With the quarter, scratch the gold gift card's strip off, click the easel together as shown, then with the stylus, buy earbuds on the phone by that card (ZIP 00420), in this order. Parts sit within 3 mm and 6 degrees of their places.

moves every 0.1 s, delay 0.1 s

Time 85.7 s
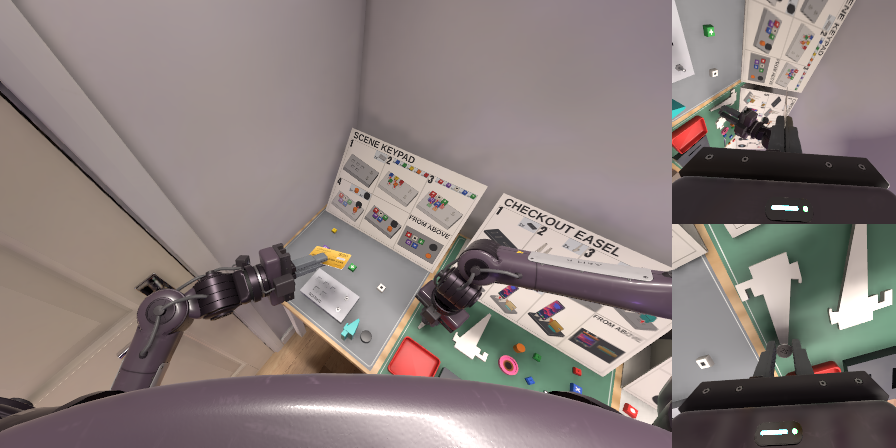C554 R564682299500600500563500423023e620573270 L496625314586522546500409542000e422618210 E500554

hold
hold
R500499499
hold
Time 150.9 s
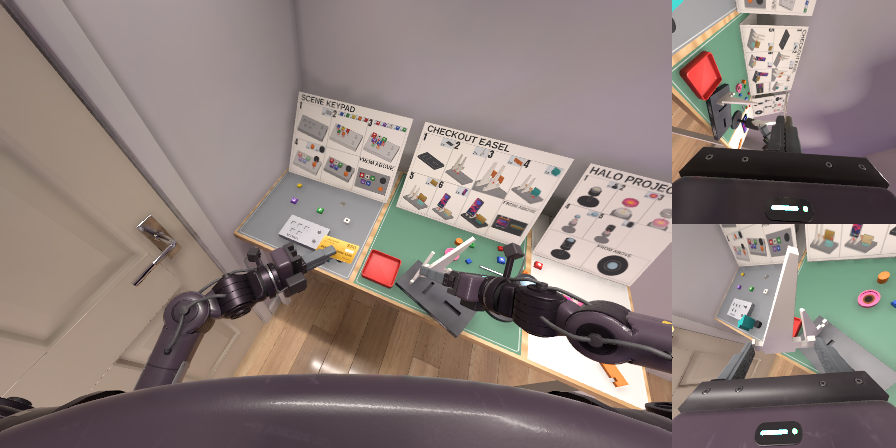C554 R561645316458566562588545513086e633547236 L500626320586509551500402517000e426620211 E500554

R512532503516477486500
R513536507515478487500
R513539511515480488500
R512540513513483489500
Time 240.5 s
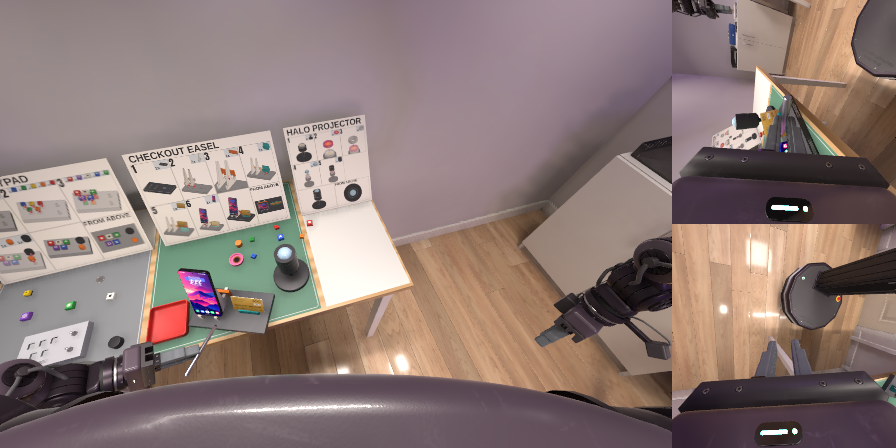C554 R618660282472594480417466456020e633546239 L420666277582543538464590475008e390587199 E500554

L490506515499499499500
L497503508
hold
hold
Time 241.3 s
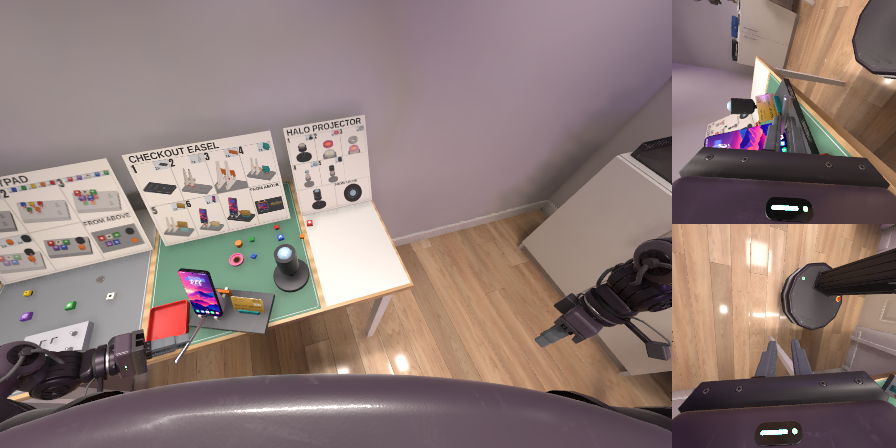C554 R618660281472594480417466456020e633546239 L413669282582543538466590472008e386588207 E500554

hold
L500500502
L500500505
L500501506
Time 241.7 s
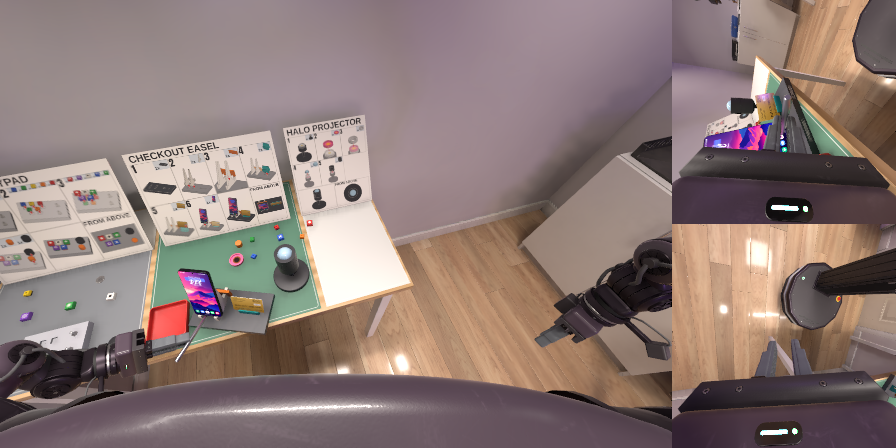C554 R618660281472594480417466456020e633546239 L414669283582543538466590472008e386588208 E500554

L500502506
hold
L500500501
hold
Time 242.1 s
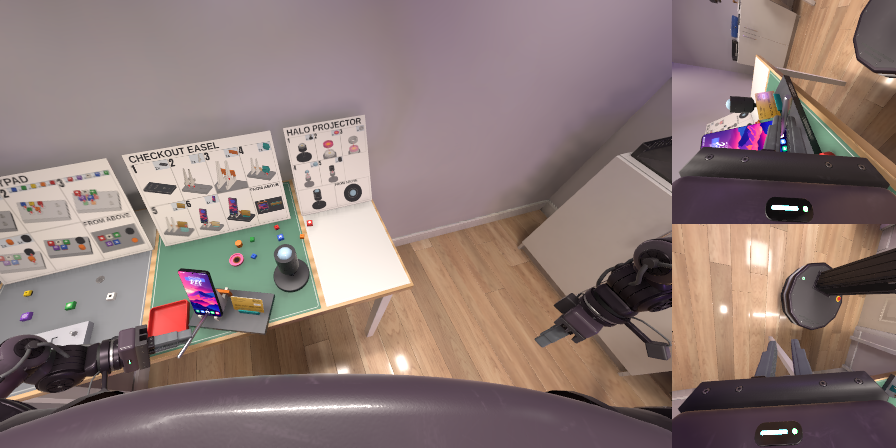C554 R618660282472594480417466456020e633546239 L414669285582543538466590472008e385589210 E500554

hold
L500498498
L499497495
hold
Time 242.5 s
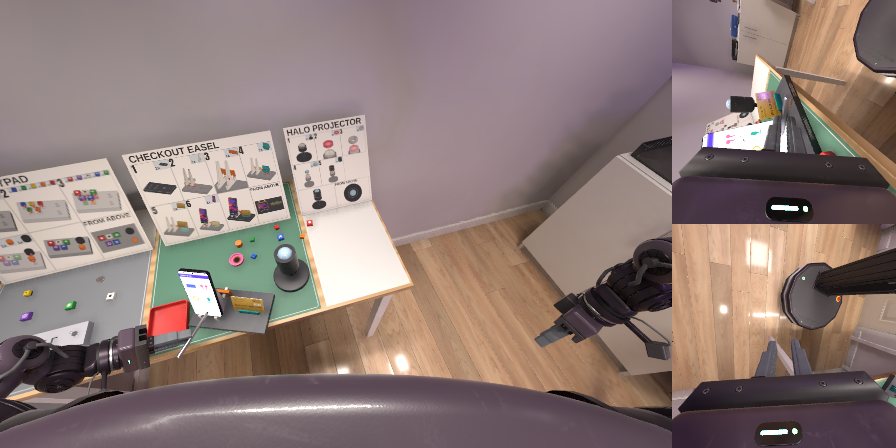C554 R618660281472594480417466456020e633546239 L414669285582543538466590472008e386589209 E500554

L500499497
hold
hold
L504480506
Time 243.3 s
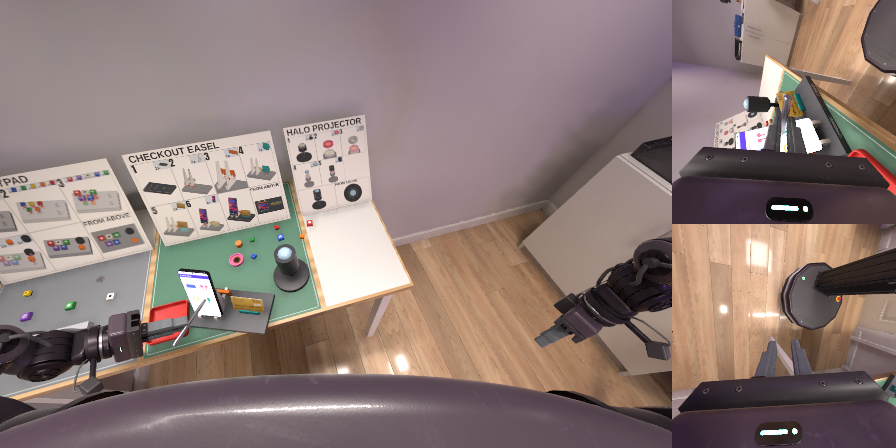C554 R618660281472594480417466456020e633546239 L417653289582543538466590471008e387587203 E500554

L502493507
L499499501
L498498496
hold
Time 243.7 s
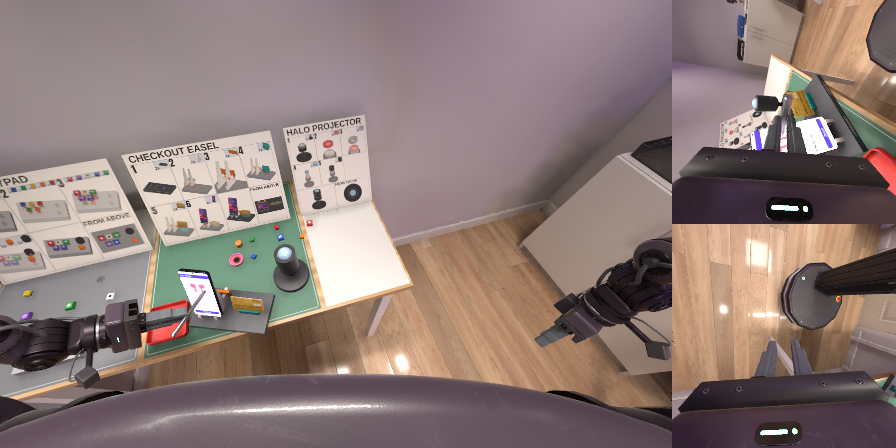C554 R618660281472594480417466456020e633546239 L418649292582543538466590472008e387587203 E500554

hold
L500500498
hold
L499503498
L497519492
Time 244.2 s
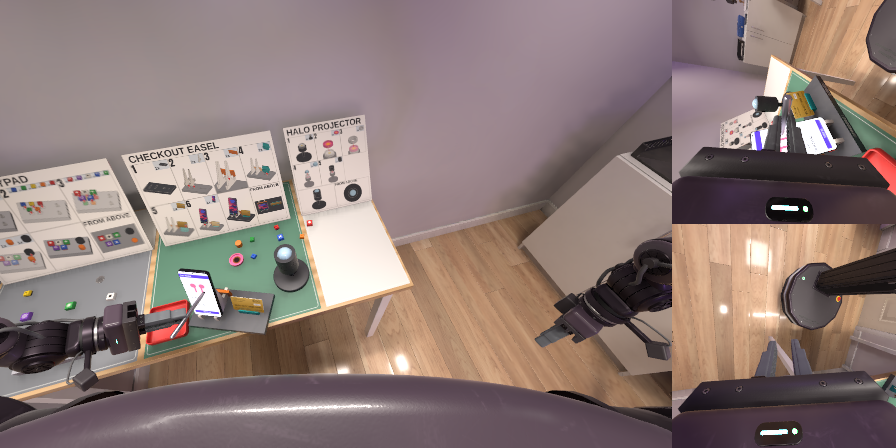C554 R618660281472594480417466456020e633546239 L418649291582543538466590472008e387587202 E500554

L494537486
L492544484
L492542485
L495526493
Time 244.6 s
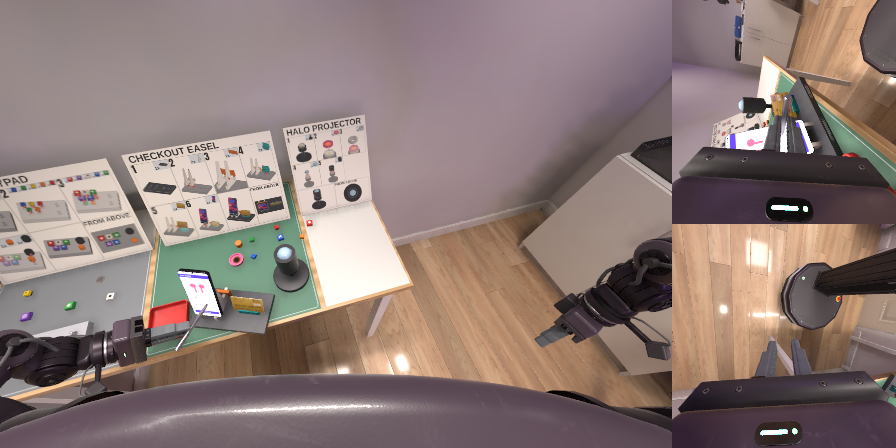C554 R618660281472594480417466456020e633546239 L416660287582542538467590472008e386588206 E500554

L499509500
L500501499
L500498496
L500498496
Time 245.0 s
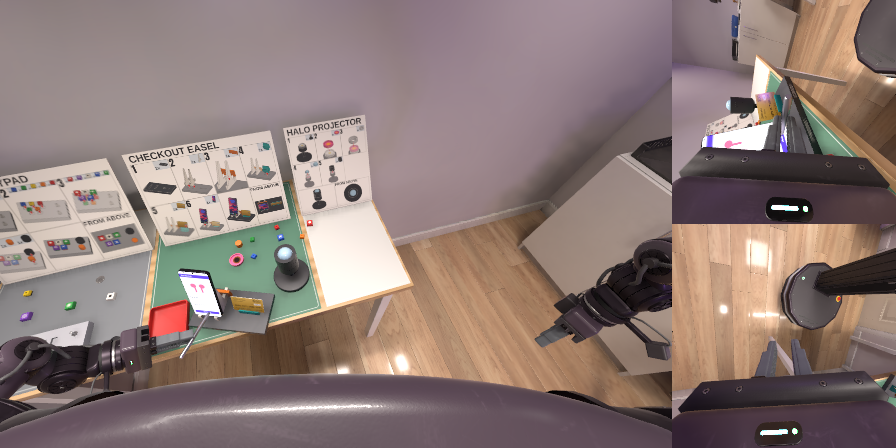C554 R618660281472594480417466456020e633546239 L415669285582543538466590472008e386590209 E500554

hold
hold
L501484505500501500500
L501469510
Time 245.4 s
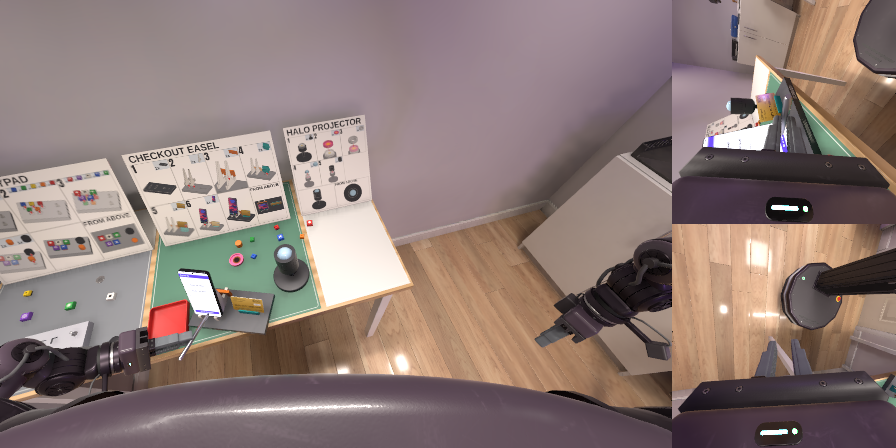C554 R618660281472594480417466456020e633546239 L415669284582543538466590472008e386589208 E500554

L502464511
L502464512500500499500
L502464512e497494497
L501468511e494489498
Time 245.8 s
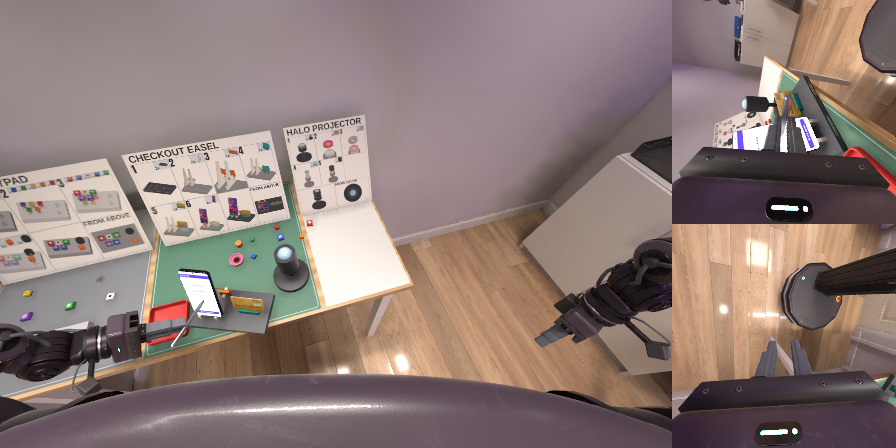C554 R618660281472594480417466456020e633546239 L415654289582543537466590472008e386587204 E500554

L500481509e493490502
L500494507e494494506
L500499500
L499499495
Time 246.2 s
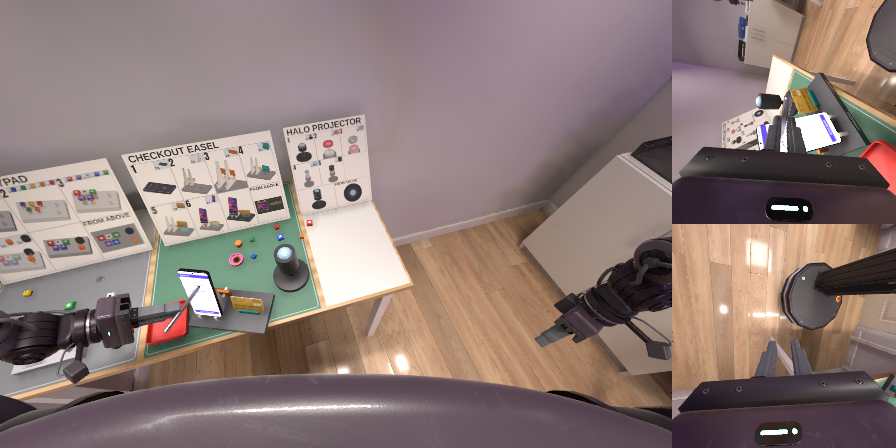C554 R618659281472594480417466456020e633546239 L416645293583543537466590472008e384582205 E500554

L500499495500500500500
L500499498
hold
hold
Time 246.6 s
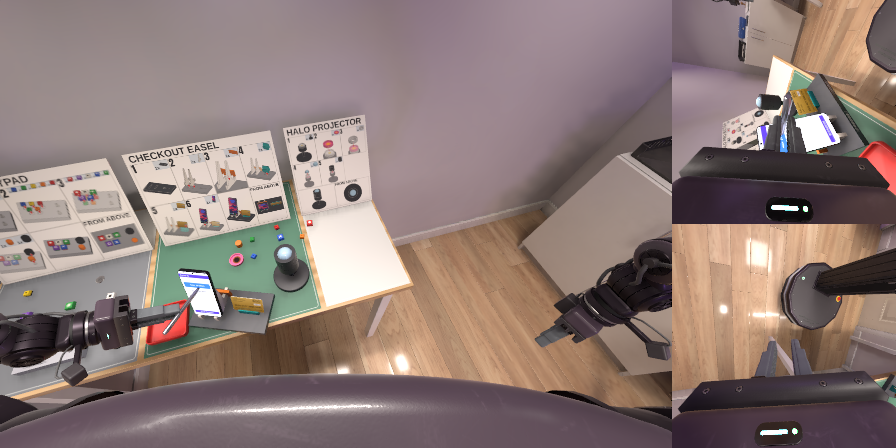C554 R618660281472594480417466456020e633546239 L416645292583543537466590472008e384582204 E500554

L499515494
L499530488
L499535486
L498535486
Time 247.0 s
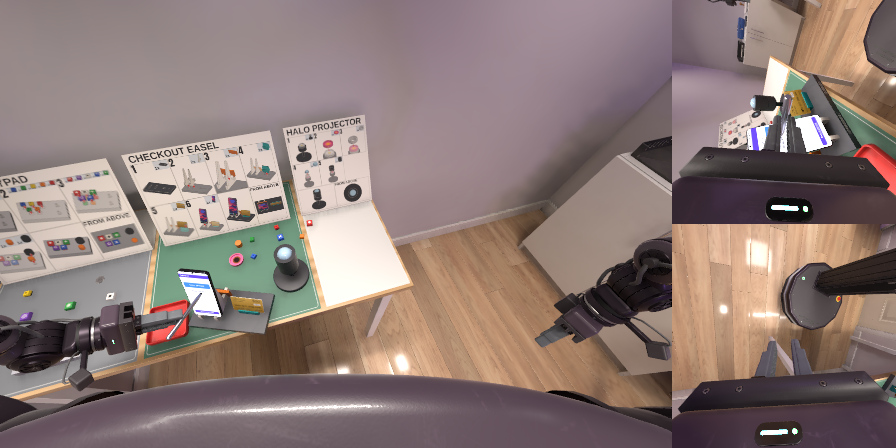C554 R618660281472594480417466456020e633546239 L415652290583542537467590472008e384583205 E500554

L498535486
L499532487
L499520494
L499507502
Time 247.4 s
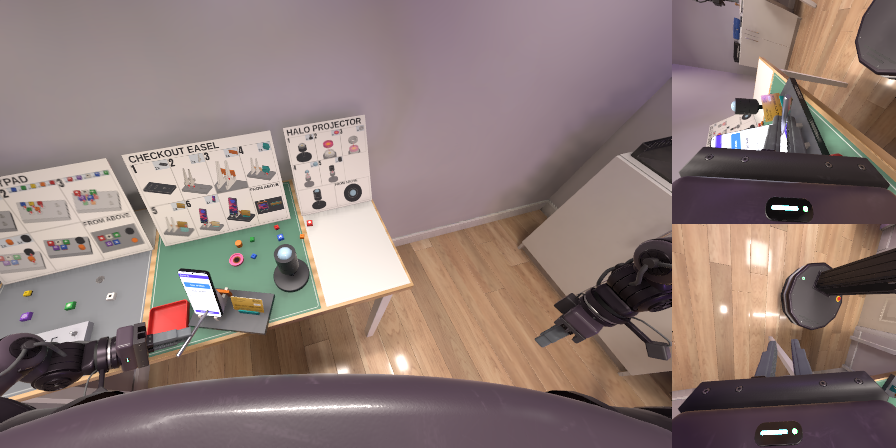C554 R618660281472594480417466456020e633546239 L415667284583542537467590472008e384586209 E500554

L500500500
L500498496
hold
L500499498
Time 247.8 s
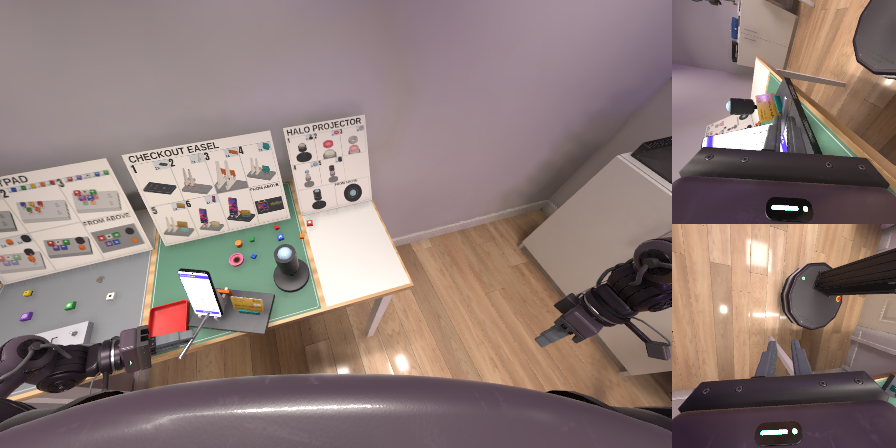C554 R618660281472594480417466456020e633546239 L415669284583543537466590472008e384586209 E500554

hold
hold
L507488502
L512478506
L509485506
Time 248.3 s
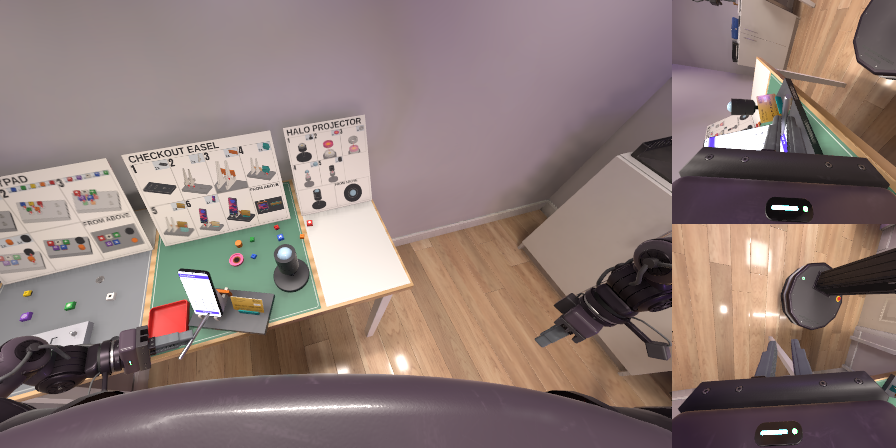C554 R618660281472594480417466456020e633546239 L416667284583542537467590472008e385586208 E500554

L503496505
L500499501
L497497497
L491493499
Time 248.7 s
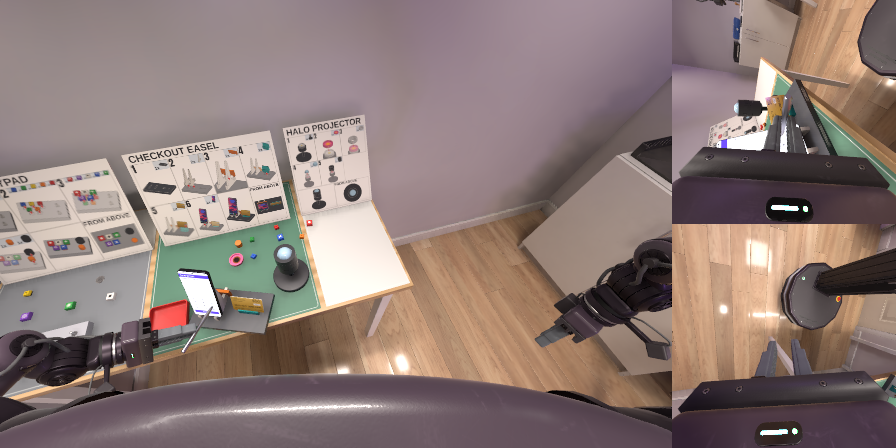C554 R618660281472594480417466456020e633546239 L418663287583543537466590472008e385586206 E500554

L486489503
L489493505500501500500
L496499505
L500500501
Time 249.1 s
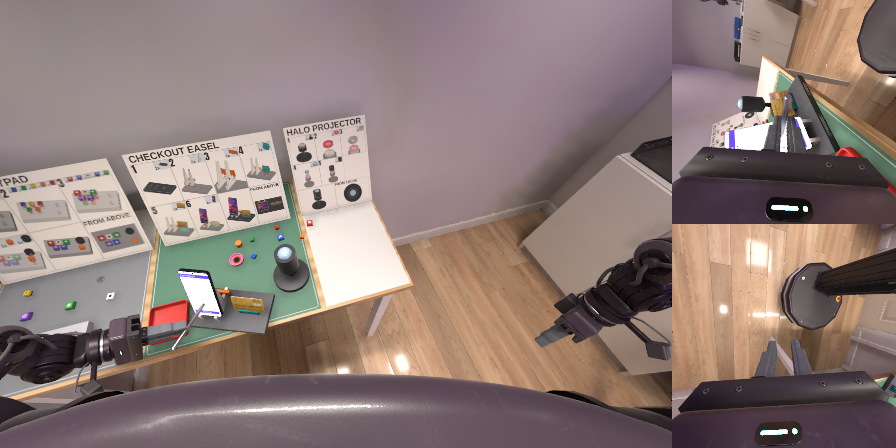C554 R618660281472594480417466456020e633546239 L414660288583543536466590472008e383584208 E500554

L500498496
L500493497
L500489501
L501493504
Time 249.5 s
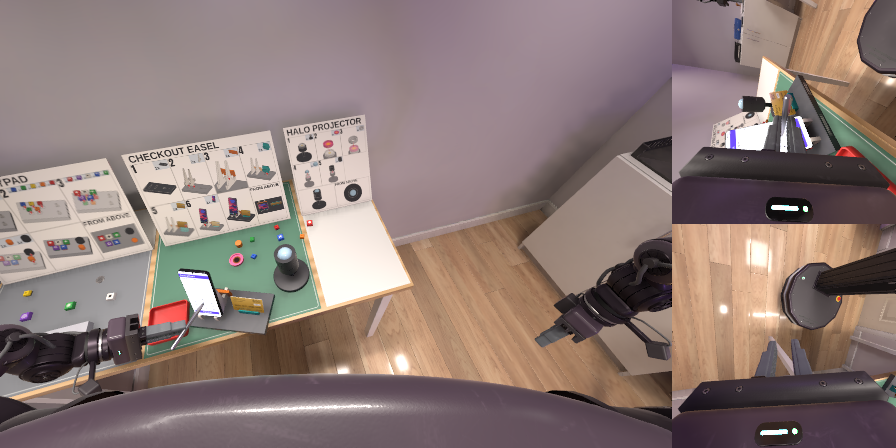C554 R618660281472594480417466456020e633546239 L414659287583543536466590472008e383584207 E500554

L501499505
L500500501
L499501495
L499515489
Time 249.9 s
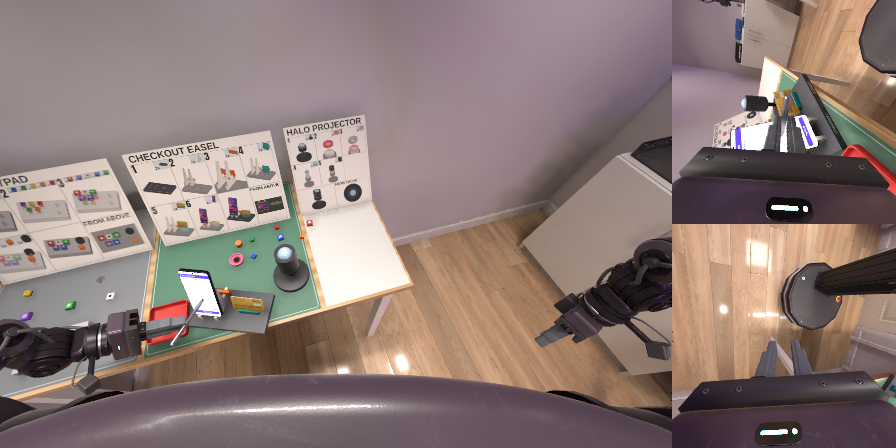C554 R618660281472594480417466456020e633546239 L414657289583542536466590472008e383584208 E500554

L499529487
L499523494
L499508502
L499500500e498497501
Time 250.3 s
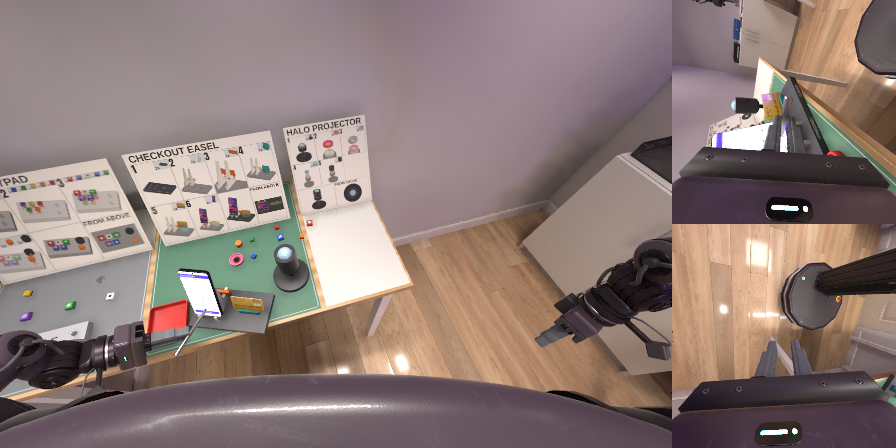C554 R618660281472594480417466456020e633546239 L414666286583542537467590472008e383586210 E500554

L498496497e498495497
L492487500e497493498
L486480506e495491502
L490486508e495494506
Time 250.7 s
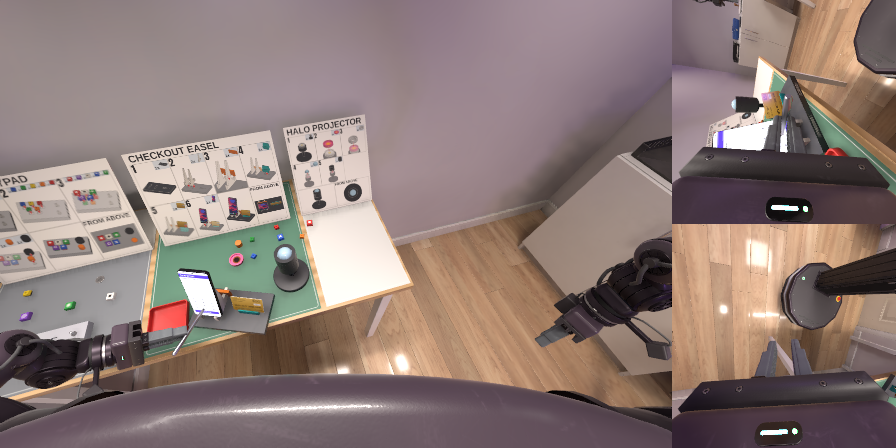C554 R618659281472594480417466456020e633546239 L412663286583543537466590472008e382583209 E500554

L497496506
L500499501
L500498496
L500493497
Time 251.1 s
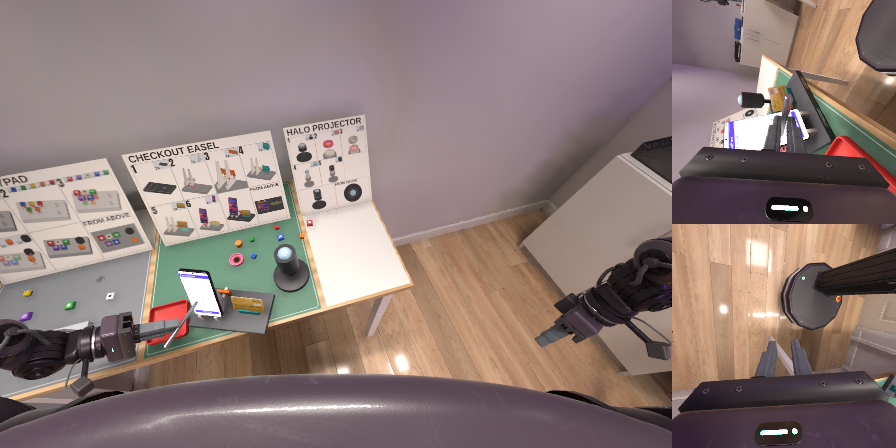C554 R618659281472594480417466456020e633546239 L410660289583542536466590472008e381582211 E500554

L500489501
L501493504
L501499505
L500500501
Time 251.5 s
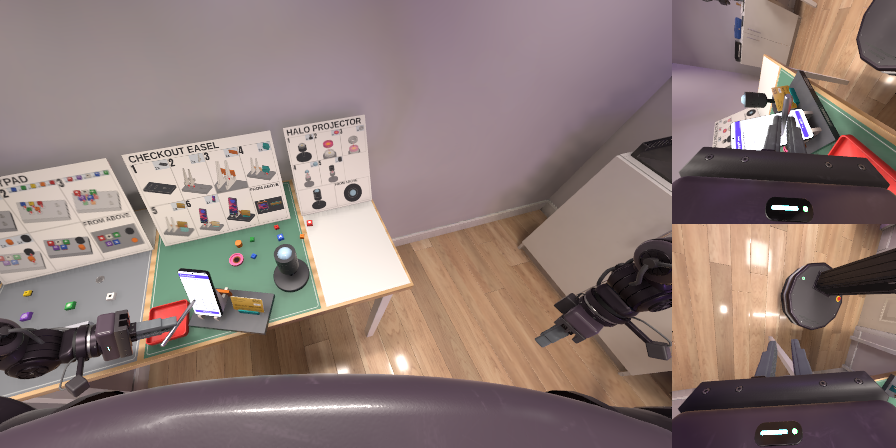C554 R618659281472594480417466456020e633546239 L410657289583543536466590472008e381581210 E500554

L499500495
L499510491
L500519490
L499515497
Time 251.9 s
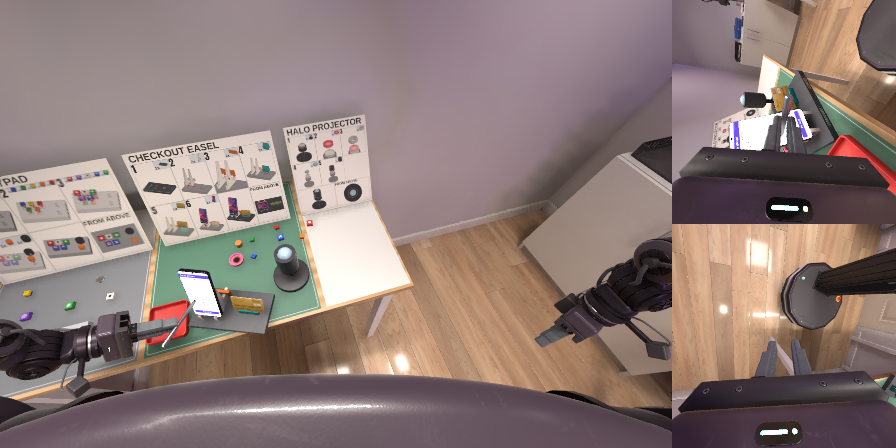C554 R618660281472594480417466456020e633546239 L409659288583543536466590472008e381582210 E500554

L499506503
L500500500
L500498496
L500499495
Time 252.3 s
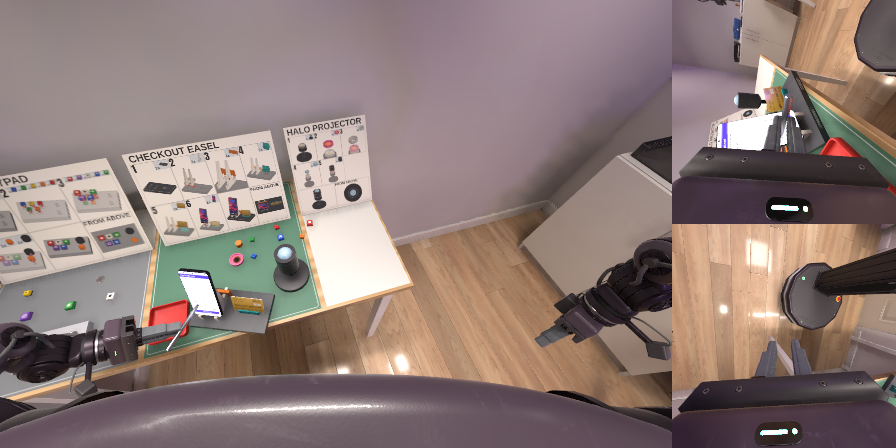C554 R618659281472594480417466456020e633546239 L409663288583542536466590472008e381583212 E500554

L500499498
L500500502
L500501504
L500500500
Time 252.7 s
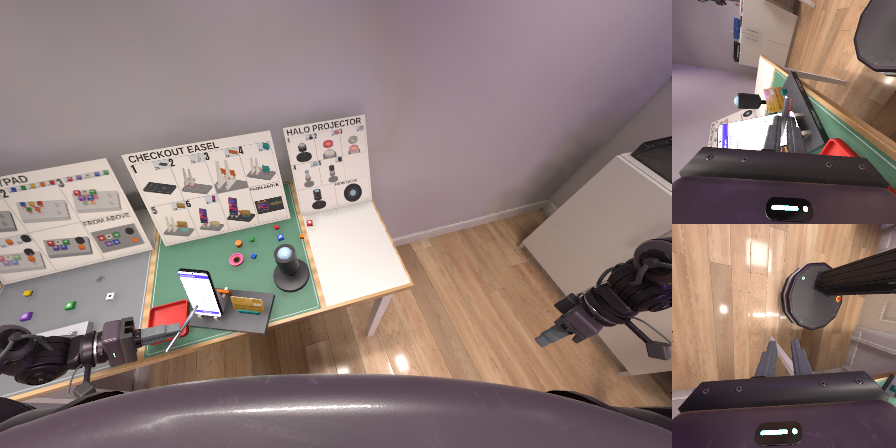C554 R618659281472594480417466456020e633546239 L409663287583543536466590472008e381583212 E500554

L502497496
L518487498
L531479502
L523486504
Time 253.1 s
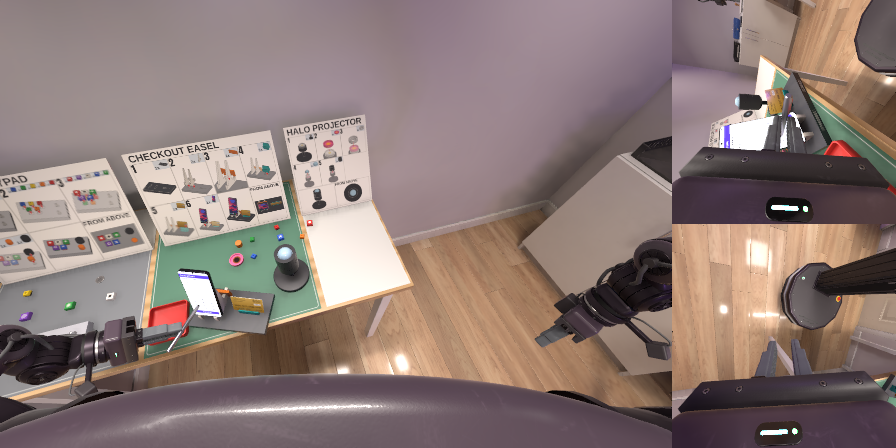C554 R618659281472594480417466456020e633546239 L413661287583543536466590472008e383583208 E500554

L508496504
L500499501
L497501495
L490516490
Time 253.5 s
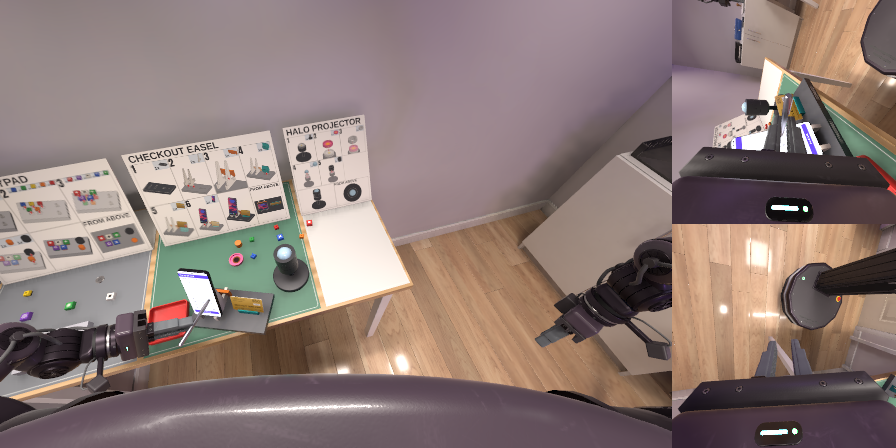C554 R618660281472594480417466456020e633546239 L418657289583543536466590472008e384585205 E500554

L484529488
L487522495
L495509502
L500501500
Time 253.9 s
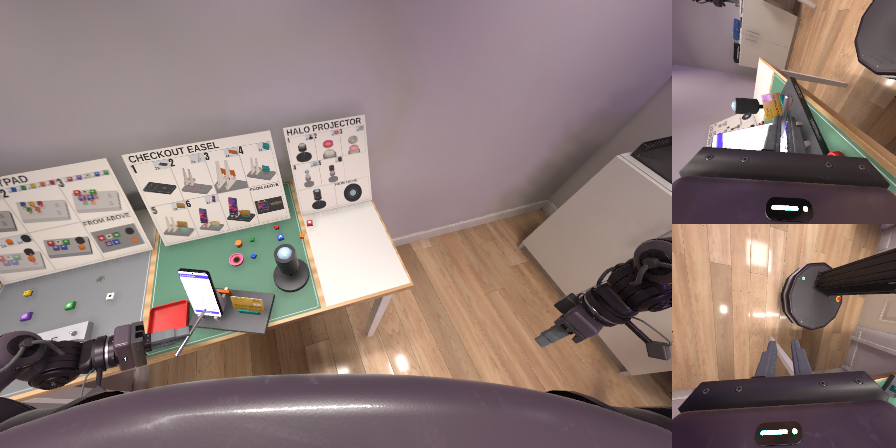C554 R618659281472594480417466456020e633546239 L414665286583542536467590472008e383585210 E500554

L500498496
L501498496
L500499497
hold
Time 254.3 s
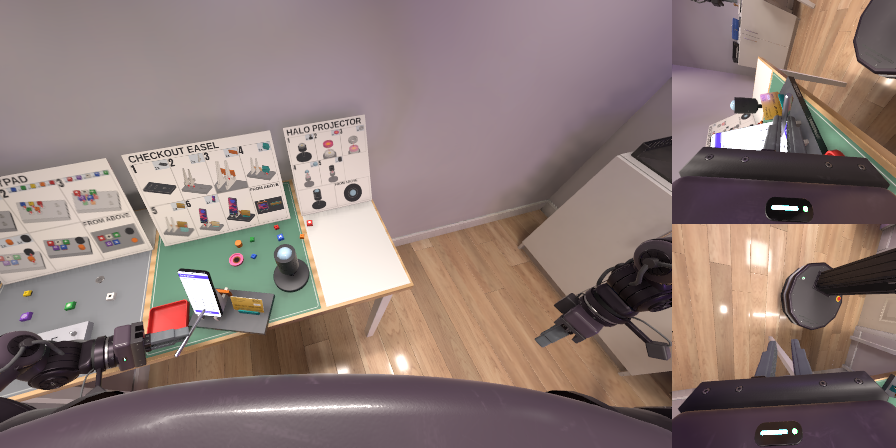C554 R618660281472594480417466456020e633546239 L414666285583543536466590472008e383585209 E500554

hold
L501494502499502499500
L501489503499504499500
L501493505499503499500
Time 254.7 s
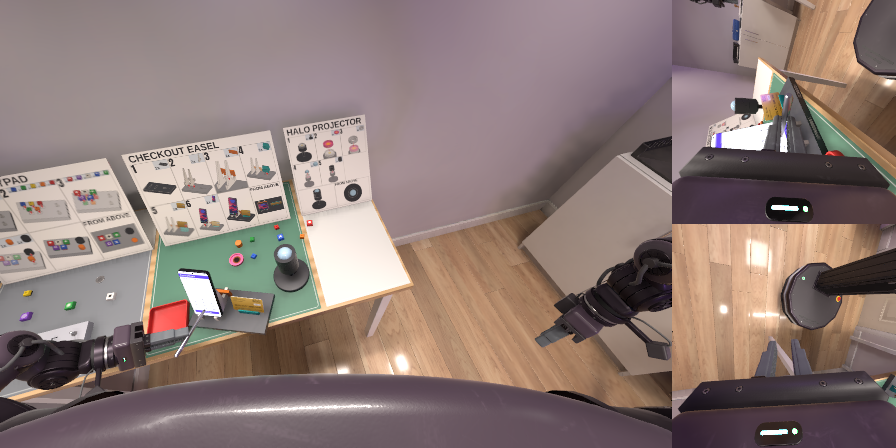C554 R618659281472594480417466456020e633546239 L414665286584542535466590472008e383584210 E500554

L500499505
L500499500
L501497496
L509493496e502497490
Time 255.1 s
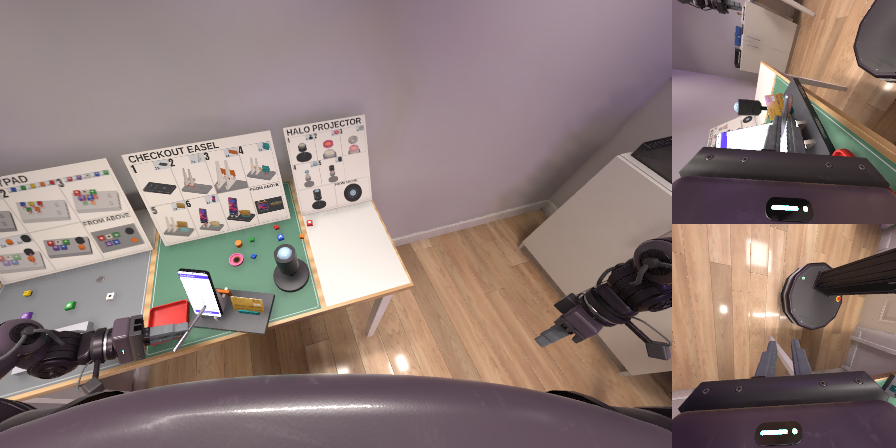C554 R618659281472594480417466456020e633546239 L414663287585542532466590472008e381584213 E500554

L515490500
L511494503
L504498504
L501499500
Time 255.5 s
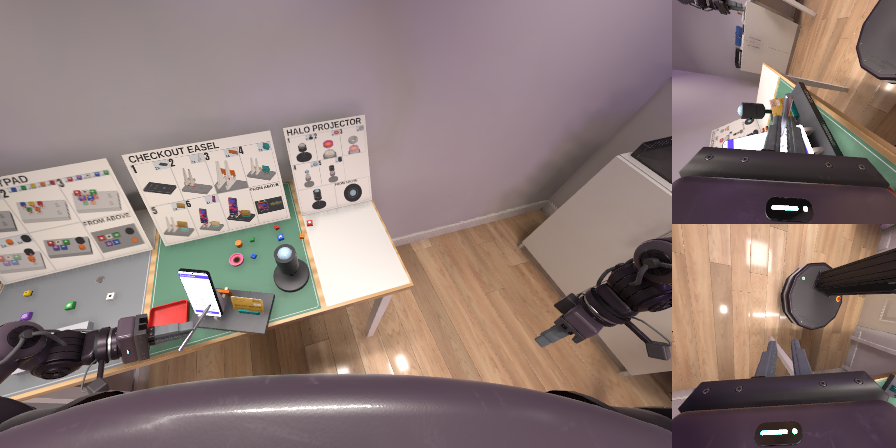C554 R618660281472594480417466456020e633546239 L418660287585542533466590472008e382584209 E500554

L496498496
L482493499
L471489505
L478493508
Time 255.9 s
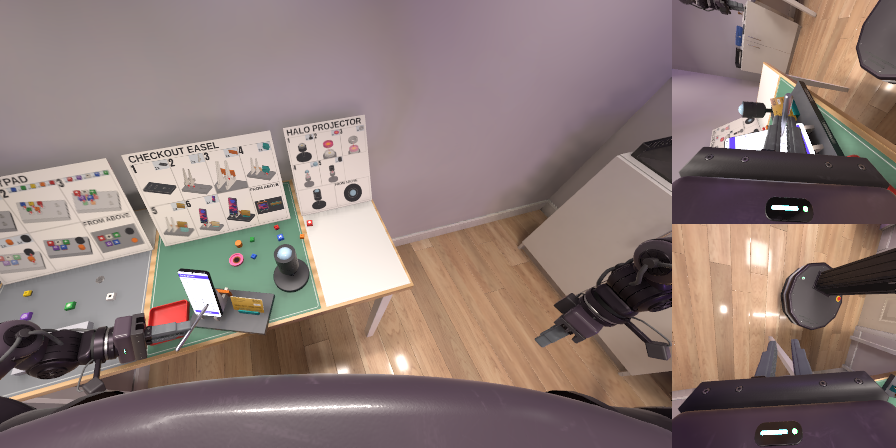C554 R618660281472594480417466456020e633546239 L415659287585542533467590472008e382582210 E500554

L492499506
L499500500
L502498495
L510498494
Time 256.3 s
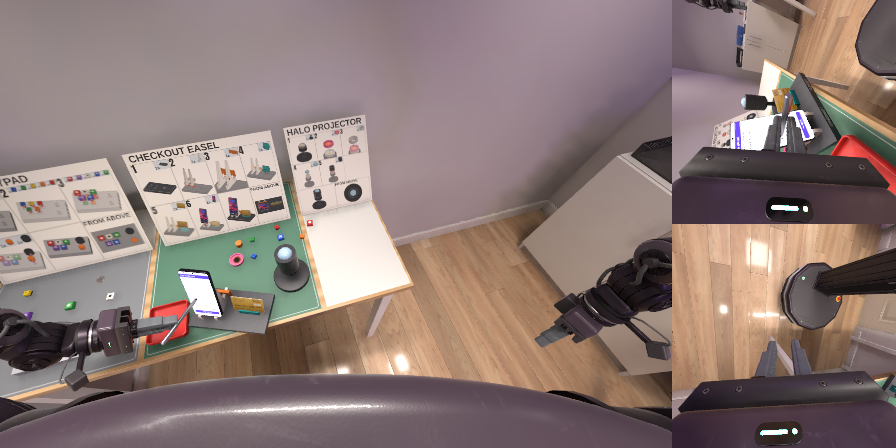C554 R618660281472594480417466456020e633546239 L409657290585542532467590472008e379580214 E500554

L515499497
L511501501
L504501503
L500500500
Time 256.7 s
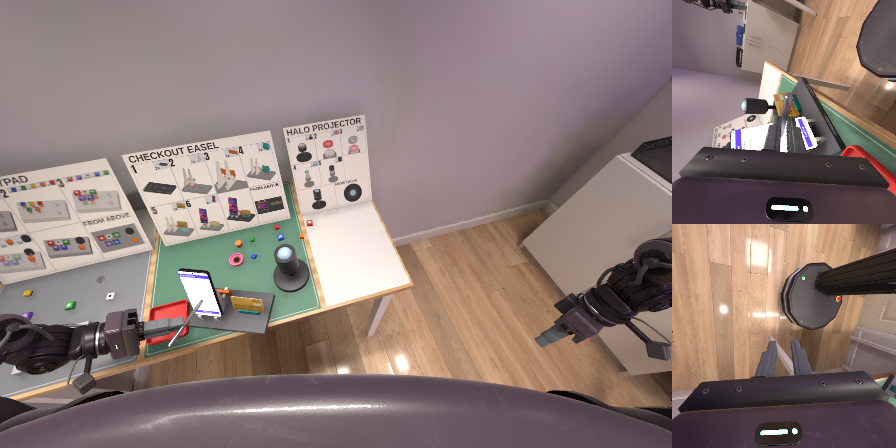C554 R618660281472594480417466456020e633546239 L414657289585542533466590472008e381582211 E500554

L498499495
L491504494
L485509496
L488508501
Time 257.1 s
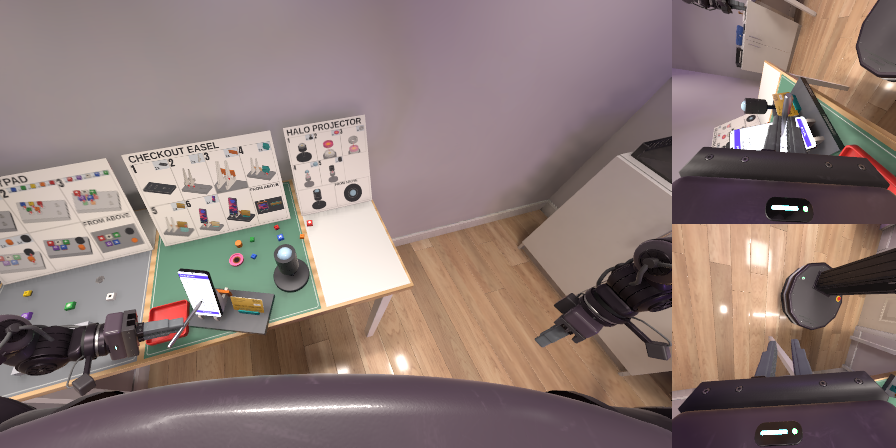C554 R618660281472594480417466456020e633546239 L412658288585542533466590472008e381582211 E500554

L496504504
L500500500
L501498495
L509498494
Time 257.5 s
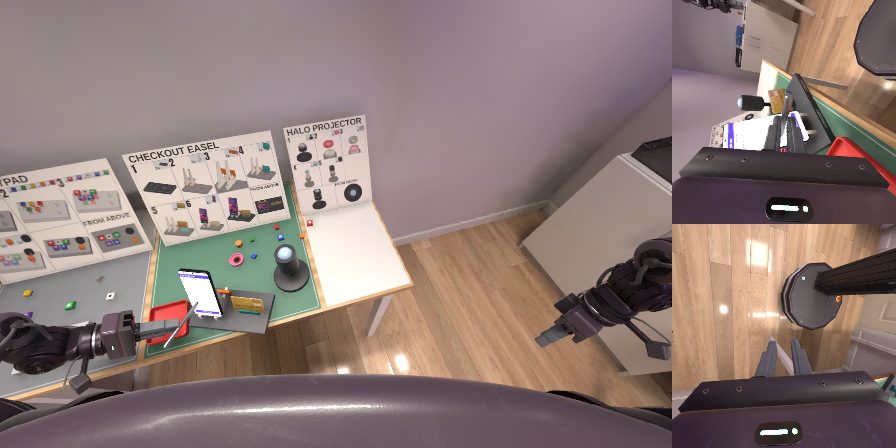C554 R618659281472594480417466456020e633546239 L410660289585542532466590472008e380581215 E500554

L515499496
L511500501
L504501504
L500500501
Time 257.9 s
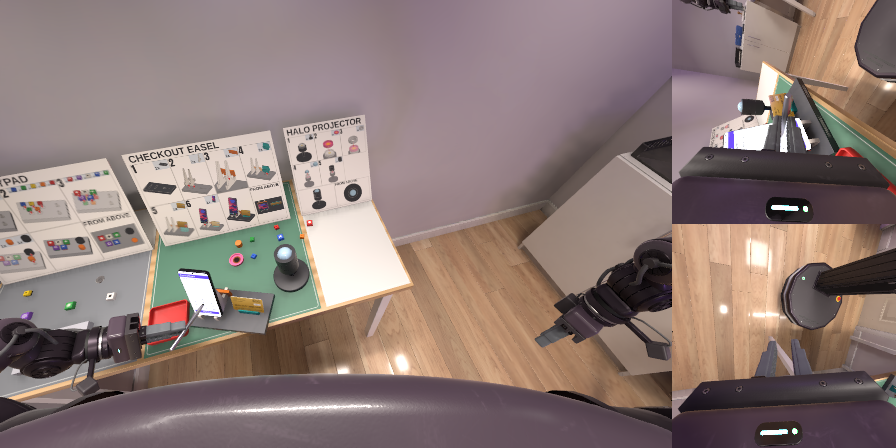C554 R618660281472594480417466456020e633546239 L414660288585542533466590472008e381583211 E500554

L499500495
L499510491
L500519490
L500515497
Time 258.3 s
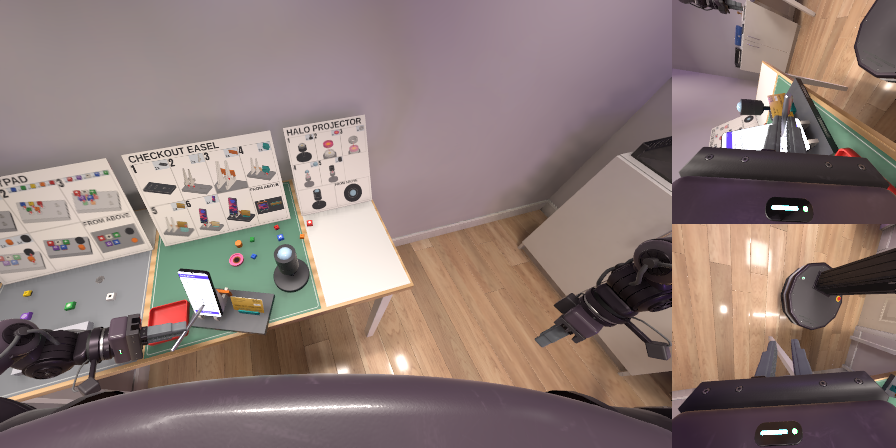C554 R618660281472594480417466456020e633546239 L414662286585542533466590472008e381583211 E500554

L499506502
L499500500
L500497496
L501493497
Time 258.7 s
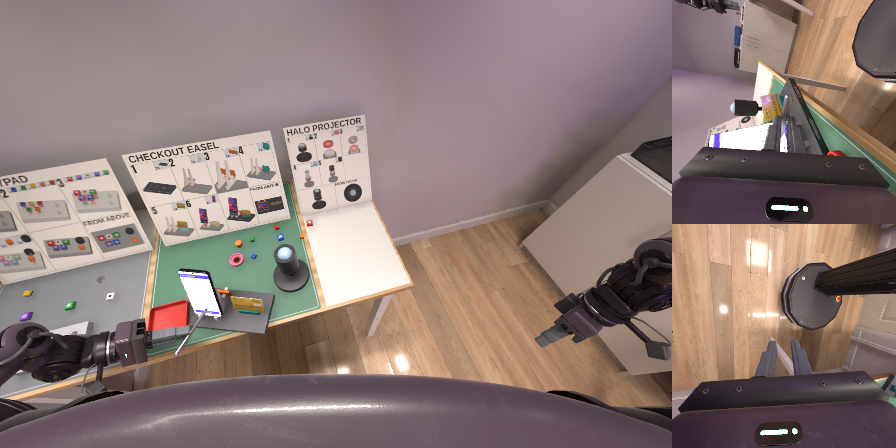C554 R618660281472594480417466456020e633546239 L414666286585542533467590472008e381584214 E500554

L500489501
L500493504
L500499505
L500500501
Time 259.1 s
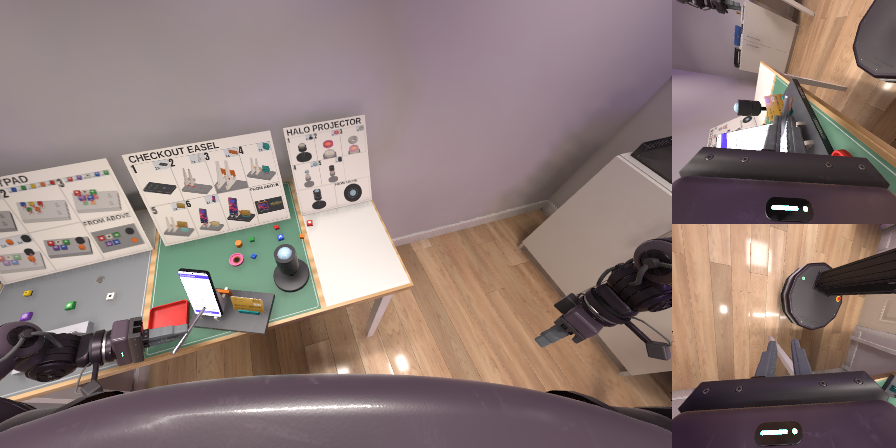C554 R618660281472594480417466456020e633546239 L414663287585542533466590472008e381583212 E500554

L500496496
L500487499
L501479505
L501486507
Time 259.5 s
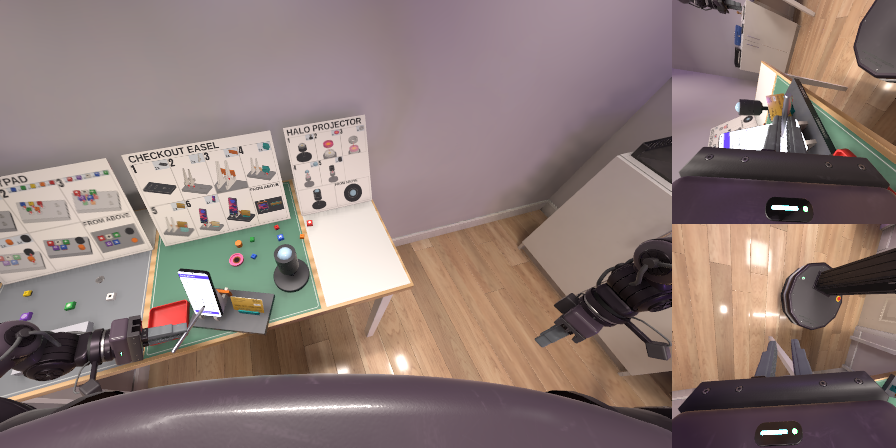C554 R618660281472594480417466456020e633546239 L414661287585542533466590472008e382583211 E500554

L501497506
L500499501
L499500495
L499510491e499498500
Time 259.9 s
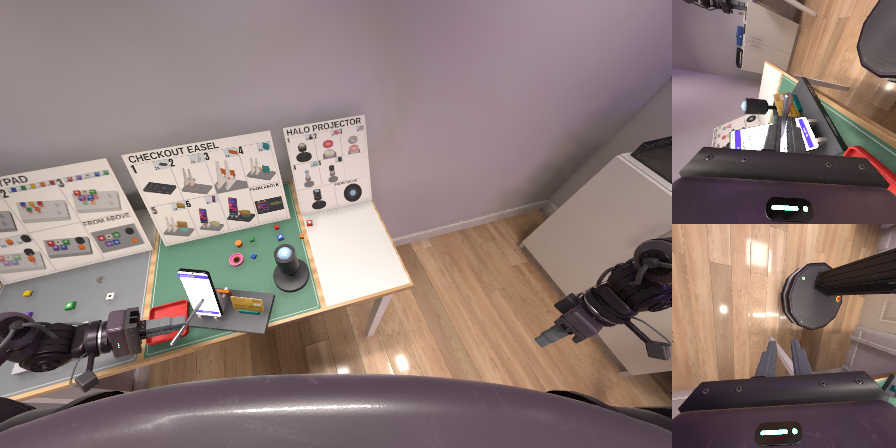C554 R618660281472594480417466456020e633546239 L414657289585542532466590472008e381582211 E500554

L499519490
L499515496
L500506502
L500501500
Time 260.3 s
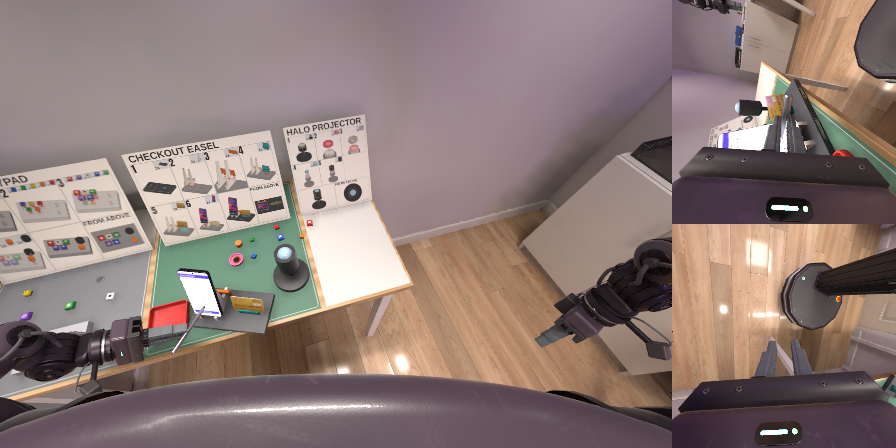C554 R618659281472594480417466456020e633545239 L414662286585542533467590472008e381583212 E500554

L500498496
L500498495
L500499497
hold
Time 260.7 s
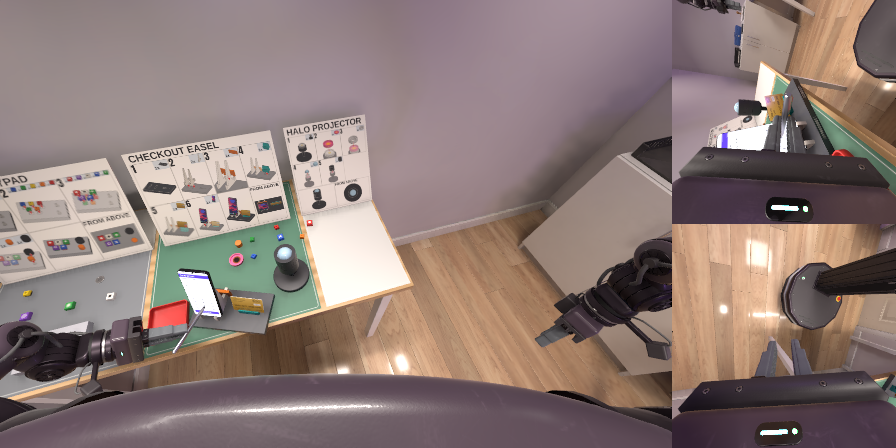C554 R618659281472594480417466456020e633545239 L414663286585542533466590472008e381582212 E500554

hold
hold
hold
L491499500
L484499501
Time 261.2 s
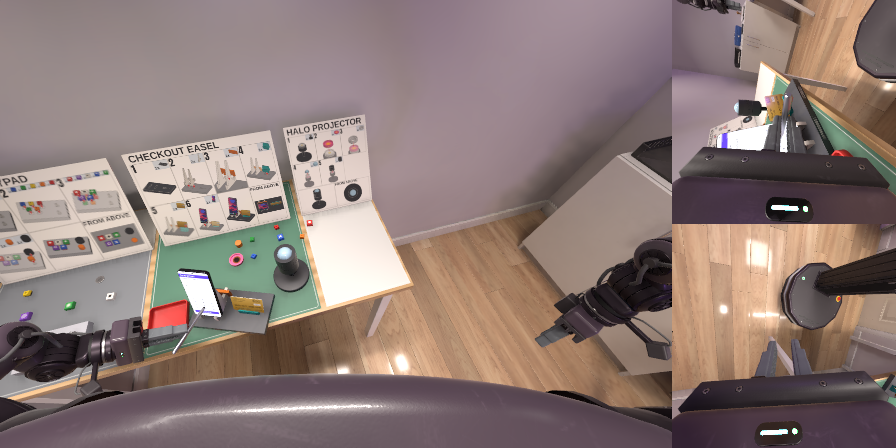C554 R618659281472594480417466456020e633545239 L414663286585542533466590472008e381582212 E500554

L488501503
L496502504
L500500500
L503496496
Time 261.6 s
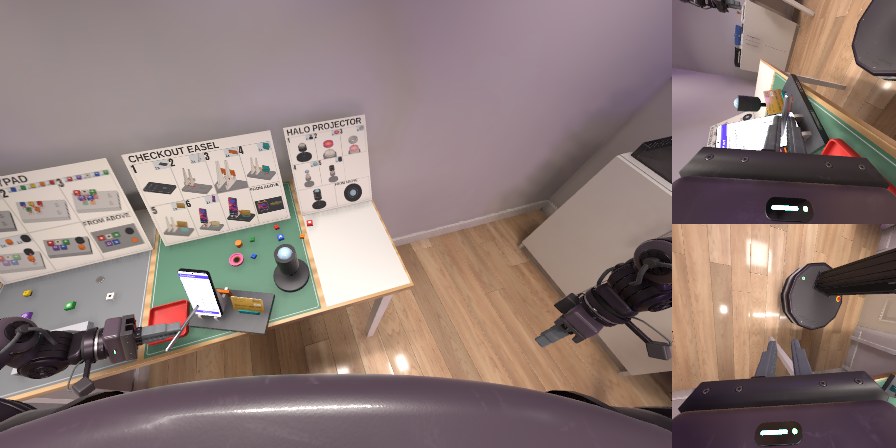C554 R618659281472594480417466456020e633545239 L410663287585542532467590472008e380581216 E500554

L519487498
L532480502
L523486504
L507495505
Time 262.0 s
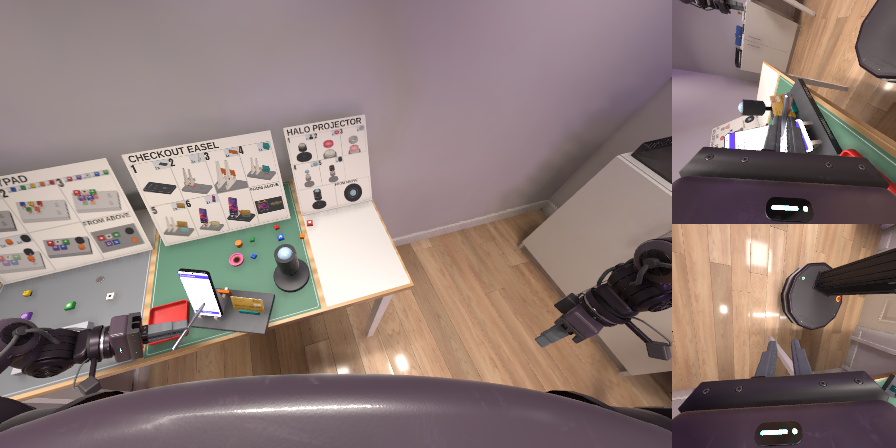C554 R618659281472594480417466456020e633545239 L417658288585542533466590472008e382583209 E500554

L500499501
L496499496
L482499497
L470499500
